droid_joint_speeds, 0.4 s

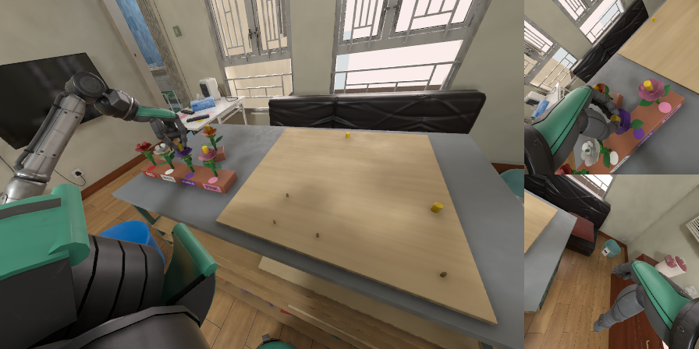R joints 123 73 -66 108 87 -98 34, 482 -323 1134, 0 0 -100, 100 0 0, 96, tips 15 -12 123, 21 106 124, 4 106 125, -13 107 122, -28 104 102. L joints 127 126 -80 107 95 -83 -14, 299 604 994, 4 0 -100, -99 -10 -4, 8, tips 15 -34 125, 24 -57 126, 6 -58 125, -10 -42 60, -21 -41 55. Torso joints 163. Base. Head 45 30. Camera 165 64 1215, 48 61 -62, 69 -71 -16

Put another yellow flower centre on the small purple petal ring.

[0.00, 0.00, 0.00, 0.00, 0.00, 0.00, 0.00, 0.00, 0.000, 0.000, 0.000, 0.000, 0.000, 0.000, 0.000, 0.000, 0.000, 0.000, 0.000, 0.000, 0.000, 0.000, 0.000, 0.00, 0.00, 0.00, 0.00, 0.00, 0.00, 0.00, 0.94, 0.000, 0.012, 0.002, 0.002, -0.009, 0.003, 0.000, -0.004, 0.004, 0.000, 0.000, 0.000, 0.000, 0.000, 0.002, 0.000, 0.000, 0.000, 0.000, 0.00, 0.00]
